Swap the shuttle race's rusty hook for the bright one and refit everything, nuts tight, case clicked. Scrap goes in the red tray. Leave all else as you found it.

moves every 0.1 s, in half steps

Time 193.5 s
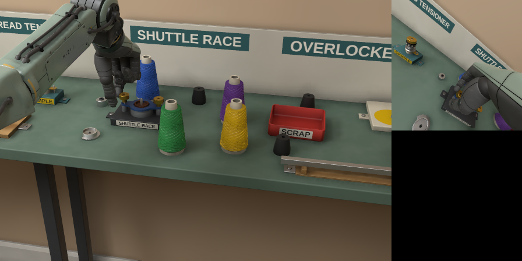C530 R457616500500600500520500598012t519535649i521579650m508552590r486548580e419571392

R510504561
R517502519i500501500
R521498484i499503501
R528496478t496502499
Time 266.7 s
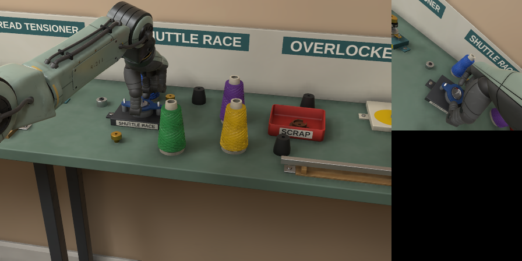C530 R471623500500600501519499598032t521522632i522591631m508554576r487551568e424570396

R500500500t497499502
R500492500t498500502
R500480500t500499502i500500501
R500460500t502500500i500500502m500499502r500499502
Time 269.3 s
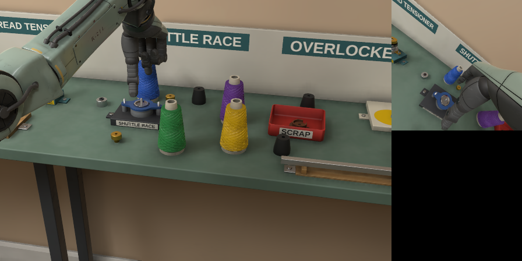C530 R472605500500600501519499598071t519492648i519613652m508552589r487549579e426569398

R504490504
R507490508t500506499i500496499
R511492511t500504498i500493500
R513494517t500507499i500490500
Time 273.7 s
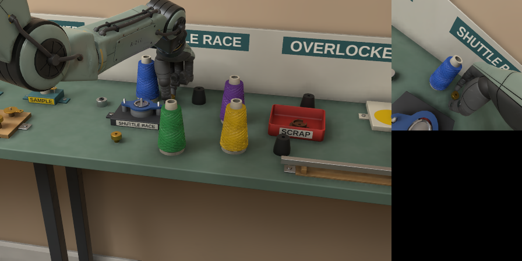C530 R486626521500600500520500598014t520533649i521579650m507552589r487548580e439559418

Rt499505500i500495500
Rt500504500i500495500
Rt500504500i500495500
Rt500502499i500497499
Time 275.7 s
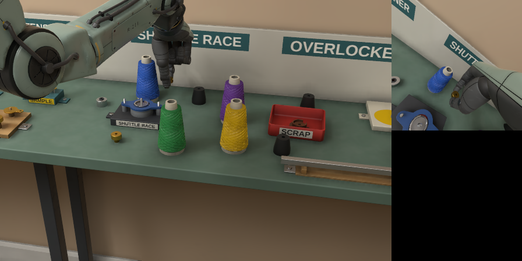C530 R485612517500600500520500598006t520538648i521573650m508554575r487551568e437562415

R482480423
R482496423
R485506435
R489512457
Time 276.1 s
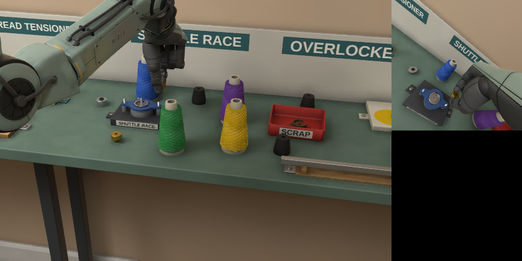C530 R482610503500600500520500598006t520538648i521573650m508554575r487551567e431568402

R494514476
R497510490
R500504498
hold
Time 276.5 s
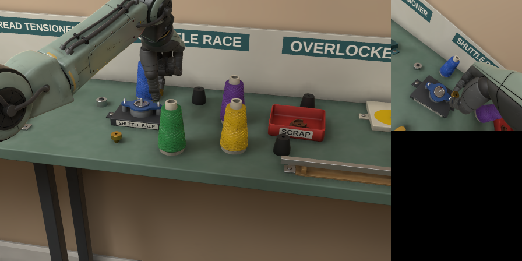C530 R481612498500600500520500598006t520538648i521573650m508554575r487551567e429569399

hold
hold
R500502498502500498500
R500506496504500498500
R498512496
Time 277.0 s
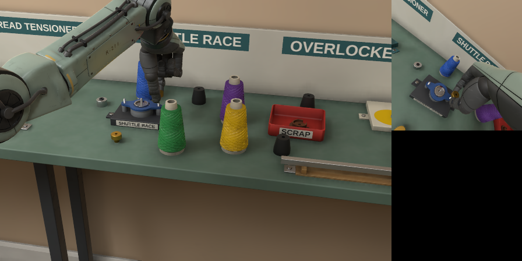C530 R481613498501600501520499598006t520538648i521573650m508554575r487551567e428569398

R498516498
R500516500
R500514500
R500510500
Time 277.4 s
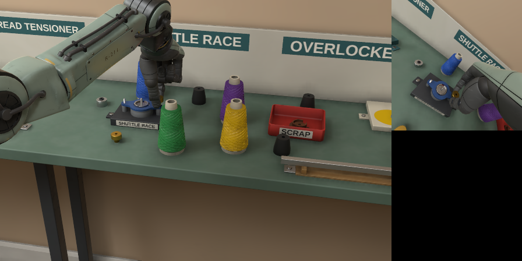C530 R481616498501600501520499598006t519539648i521574650m508554575r487551567e428569398

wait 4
Rt501506499i501494499
Rt500501500i500500501
Rt500499500i500501500
hold
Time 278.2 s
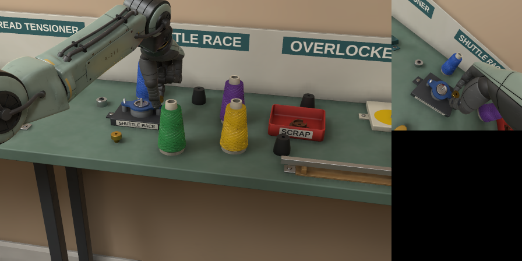C530 R480616498501600501520499598008t519537648i521576651m508554575r487551567e428569398

Rt500499500i500500499
Rt500499500
hold
R500498500498500500500
R490498503
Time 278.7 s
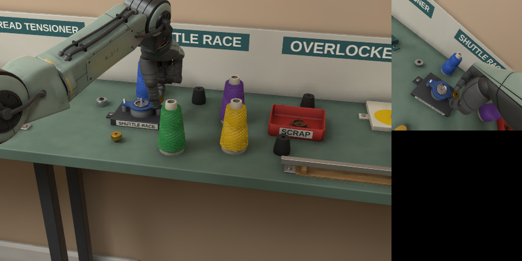C530 R480616498501600500520499598010t519536648i521576650m508554575r487551567e428569398

R474498506
R470500494
R480500469t500499500i499501500m500499506r500498505
R496500470500500502500m500499505r500497508
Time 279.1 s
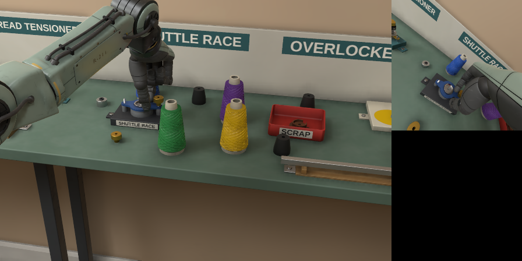C530 R475616494501600500520500598010t519536648i521576650m508553578r487550570e425570395

R516500495m500499509r500498509
R529500510i500501500m500500505
R537500507m500501504r500500503
R540498493m500500503
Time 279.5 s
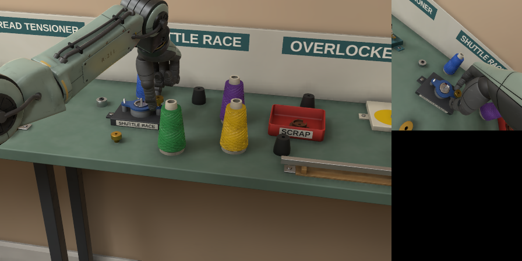C530 R479616496500600500519500598012t519535648i521581651m508553585r487548578e427570396

R532500476
R526500496i499494499
R523500546i500492499
R512500561i500495499m500500501
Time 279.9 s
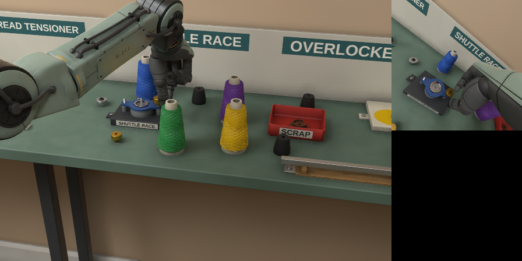C530 R486616500500600500520500598011t519535648i520578650m508553587r487548578e431568400

R492502525i500499500m499500502r500500501
R475500494t501500500
R467498490i500501500m500500501
R466498504t506500501
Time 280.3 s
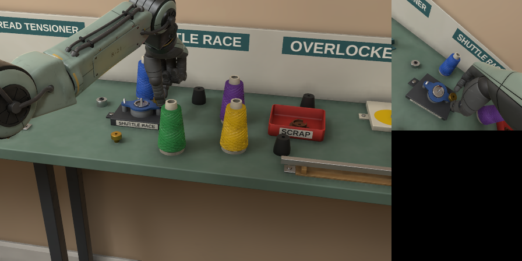C530 R481616500500600500520500598015t514531649i521578650m508552589r487548579e430568401

R472500522t508503501
R476502504t508507500
R477500454t505510499
R486500441t501506499
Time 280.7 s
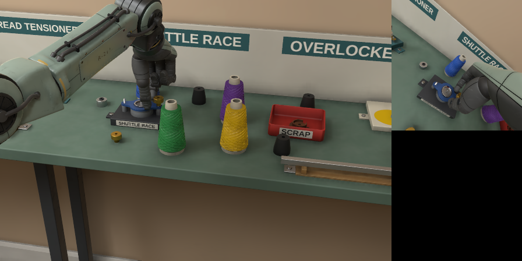C530 R476616496500600500520500598010t523536649i521578650m508553589r487548579e426570397

R506498475t498500499
R526500504t497499500
R537502507
R538500495t499499500
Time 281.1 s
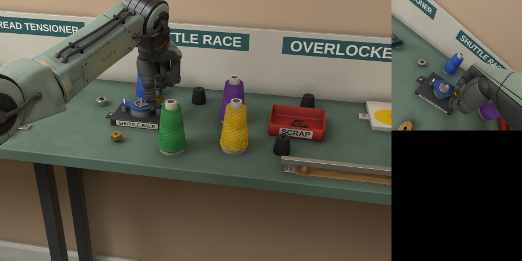C530 R480616496500600500520500598013t520535649i521582651m508553589r487548579e427570396

R530500476i499496500
R524500494i499494499
R521500547i500491499
R512500561
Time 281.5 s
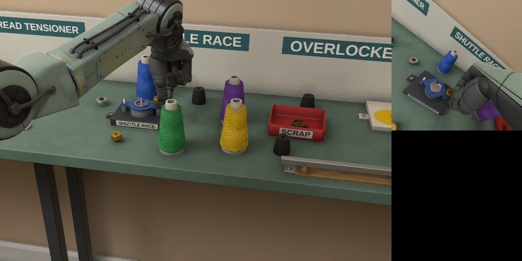C530 R486616500500600501520499598011t520535649i521576650m508553589r487548579e431568400

R492502525i500500499m500500501r500500501
R475500494i500502500
R465498490
R466498504t506502500
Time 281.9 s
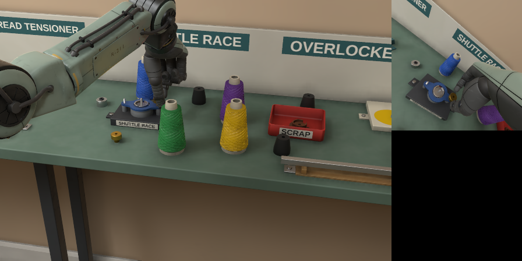C530 R481616500500600500520500598015t515530649i521577650m508553590r487548580e430568401

R474500522t507504500
R478502504500500500500t507507500
R477500454t504511499
R486498441
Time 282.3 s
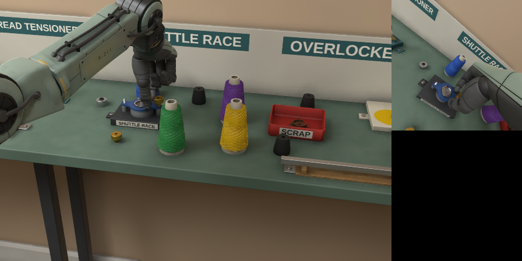C530 R476616496500600500520500598010t522536649i521578650m508553590r487548580e426570397

R506498475t498501500
R524500504t497498500
R535502508
R538500493
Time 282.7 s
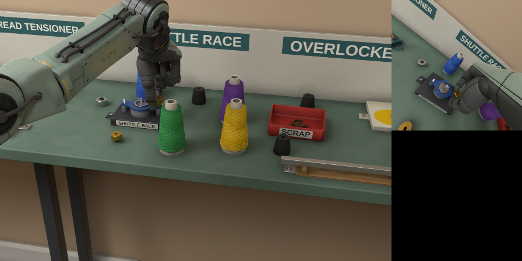C530 R480616496500600500519500598013t520535649i521582651m508553590r487548580e427570396

R530502474i499496499
R524500494
R521500547i500492498
R512500561i500495499
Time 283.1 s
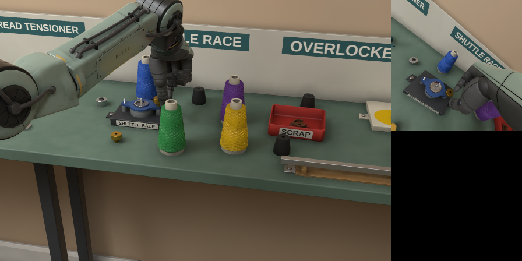C530 R486616500500600500520500598010t520535649i521577650m508553590r487548580e431568400

R492502525i500499500
R475500494i500501501
R467498490
R466498504t506501500i500501500
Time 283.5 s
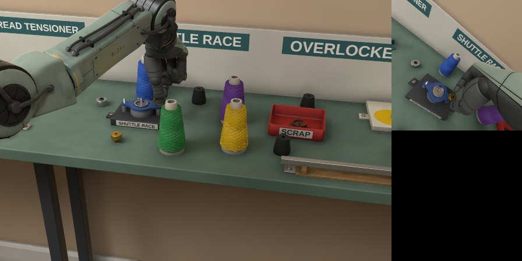C530 R481616500500600500520500598015t514531649i521577651m508553590r487548580e430568401

R472500522t508503500
R484502525t508507499
Rt505511498
R500498504t501511498
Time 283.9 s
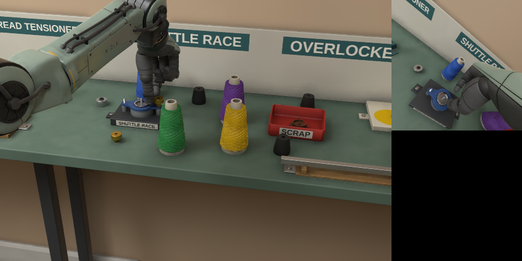C530 R478616504500600500520500598012t524534649i521578650m508553590r487548580e429568402

Rt499508498
Rt497505499
R494500478t496502499
R484500439t495500500
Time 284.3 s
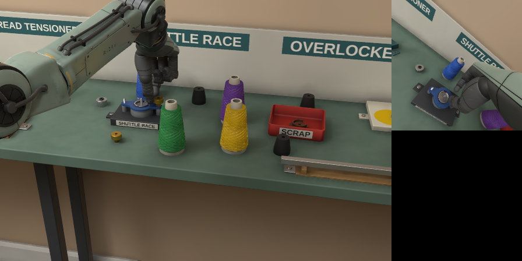C530 R477616500500600500520500598005t522540647i521578650m508553590r487548580e428569400

R487502435t495497501
R506500475t498496501
R525500506t500496501
R535502508
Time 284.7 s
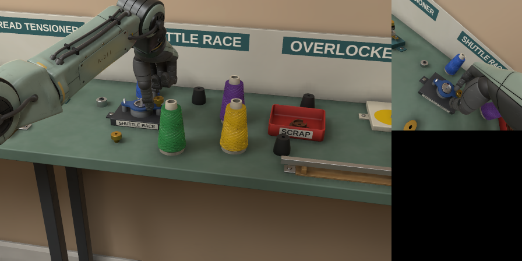C530 R478616496500600501519499598011t519536648i521580651m508553590r487548580e426570395

R538500493
R528500476t500499500i499495499
R522500496
R521500547i500491498
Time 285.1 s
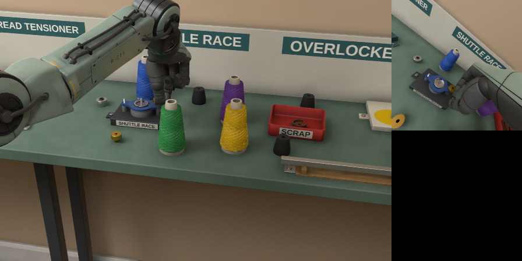C530 R485616495500600500520500598011t520535649i520578650m508553590r487548580e429569397

R512500561i500494499
R492502525i499500500
R475500494i500502500
R465498490i500502500
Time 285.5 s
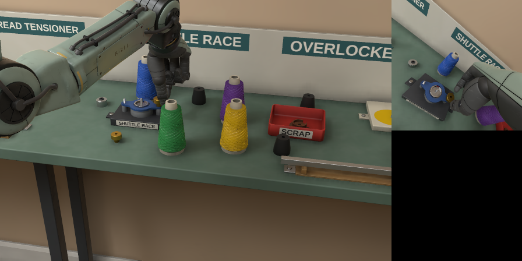C530 R483616500500600500520500598013t514533648i521577650m508553590r487548580e431568401

R466500504t506501500
R474502522t507504500
R476500504t507507500
R475498454t505511499
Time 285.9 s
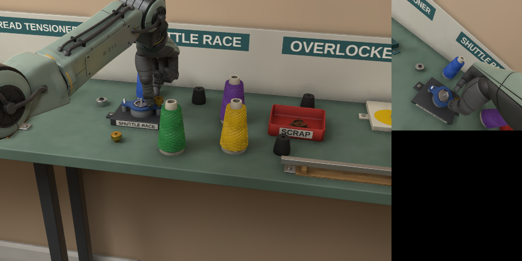C530 R477616500500600500520500598012t521533649i521577650m508553590r487548580e428569400

R486500441t502508499
R506500475t498501499
R524500504t497498500
R535502508i499500500
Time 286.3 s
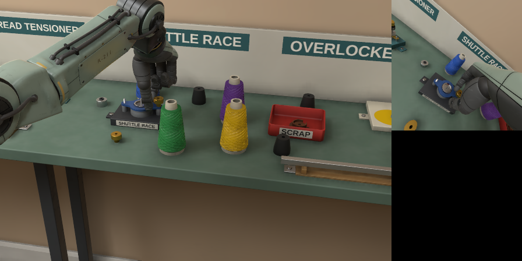C530 R478616496500600501519499598011t520536648i522579650m508553590r487548580e426570396

R538500493
R530500474
R524500494i499494499
R521502547i500492499
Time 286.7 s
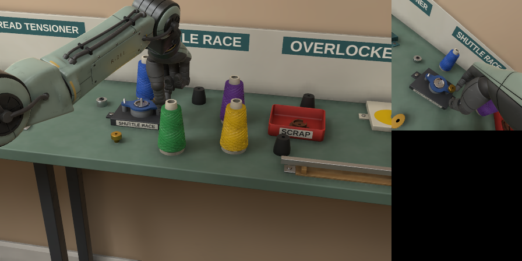C530 R485616495500600500520500598011t520535649i520579650m508553590r487548580e429569397

R512500561
R492500525i500499500
R475500494i500501500
R467498490
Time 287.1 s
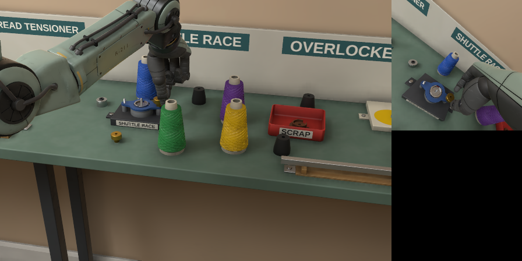C530 R483616500500600500520500598012t514534648i521577650m508553590r487548580e431568401

R466500504t506501500
R472502522t508503500
R474502504t509507499
R475498454t507512498
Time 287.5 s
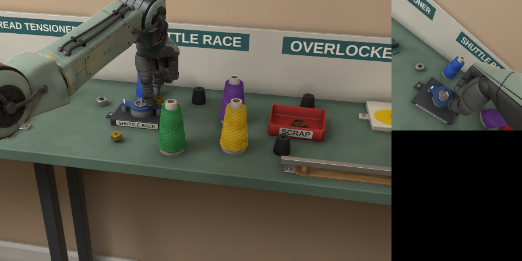C530 R477616500500600500520500598013t522533649i521577650m508553590r487548580e428569400

R486498441t502508499
R506498475t498501500
R524500504t497498501
R535502508
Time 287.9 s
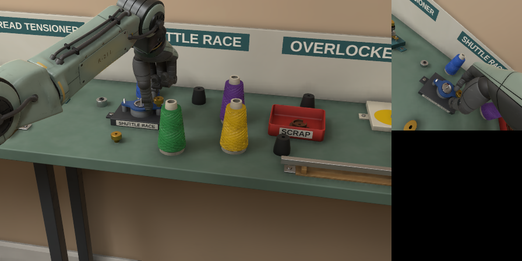C530 R478616496500600500519500598011t521536649i522579650m508553590r487548580e426570396

R538500493t498498500
R534500473
R524500474t499498500i499496499
R518500495t500498500i500494498
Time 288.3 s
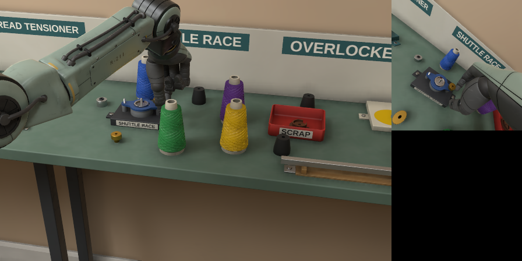C530 R485616492500600500520500598013t519534649i520580650m508553590r487548580e428570396

R507500518
R496500528i499500500
R484502523i500502501
R477500514
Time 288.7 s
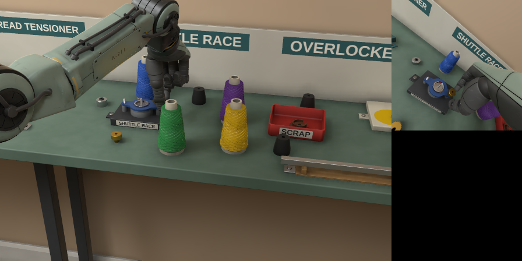C530 R483616497500600500520500598014t519533649i520580650m508553590r487548580e430569399

R476498506
hold
hold
hold
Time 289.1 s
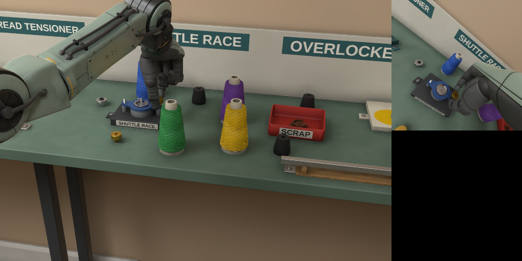C530 R481616498500600500520500598014t519533649i521580650m508553590r487548580e428569398

hold
hold
Rt500502500i500497500
Rt500505500i500494500
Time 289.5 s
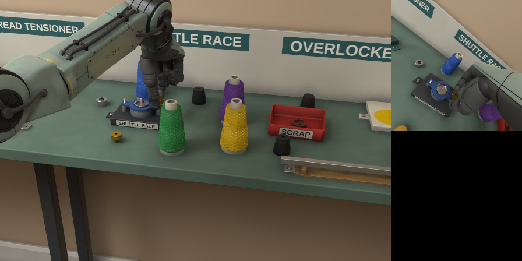C530 R480616498500600500520500598013t519534649i521579650m508553590r487548580e428569398

R502502500t500505500i500494500
Rt500504500i501495500
Rt500505499i501493498r500500499
Rt502518494i504480493m500500497r500500497
R500500500500504500500t503529488i505470487m500499496r500500496
